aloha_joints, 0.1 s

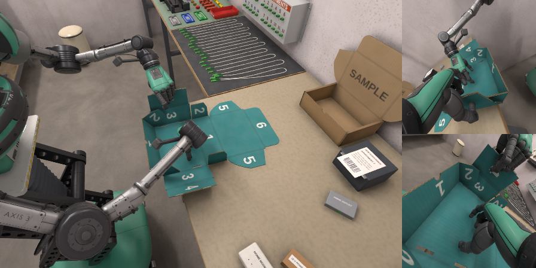R joints 45 21 -49 73 73 -70 -58, 498 -27 16, 1 0 -100, 4 100 0, 44, tips 15 7 124, 15 89 124, 6 44 74, -10 40 65, -22 39 59. L joints 29 37 -26 101 79 -77 -49, 455 122 111, 5 -13 -99, -18 97 -14, 29, tips 16 -16 107, 16 -77 107, 6 -44 75, -10 -40 66, -21 -39 59. Torso joints 340. Base. Camera 419 -531 693, 17 62 -76, 95 -30 -4
[0.511, 0.650, -0.458, 1.763, 1.382, -1.342, -0.863, 0.31, 0.016, -0.016, 0.107, 0.016, -0.077, 0.107, 0.006, -0.044, 0.075, -0.010, -0.040, 0.066, -0.021, -0.039, 0.059, 0.784, 0.359, -0.850, 1.274, 1.273, -1.228, -1.008, 0.46, 0.015, 0.007, 0.124, 0.015, 0.089, 0.124, 0.006, 0.044, 0.074, -0.010, 0.040, 0.065, -0.022, 0.039, 0.059, 0.340, 0.000, 0.000, 0.000]

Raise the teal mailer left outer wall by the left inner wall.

[0.629, 0.583, -0.594, 1.742, 1.245, -1.421, -0.736, 0.30, 0.017, -0.017, 0.106, 0.016, -0.077, 0.107, 0.006, -0.044, 0.075, -0.010, -0.040, 0.066, -0.021, -0.039, 0.060, 0.773, 0.354, -0.848, 1.247, 1.283, -1.217, -1.037, 0.30, 0.015, 0.013, 0.124, 0.016, 0.086, 0.124, 0.006, 0.044, 0.074, -0.010, 0.040, 0.065, -0.021, 0.039, 0.059, 0.339, 0.000, 0.000, 0.000]
